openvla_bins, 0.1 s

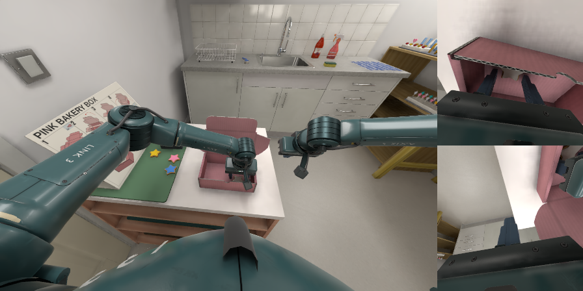R 248 32 530, 5 29 96, -100 -6 8, 0. L 83 131 613, 2 57 82, -99 -7 7, 52. Base. Head 6 43. Camera 534, 0 -73 -69

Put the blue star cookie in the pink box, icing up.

128 128 128 128 128 128 0 128 123 123 128 128 128 122 128 128 128 128 128
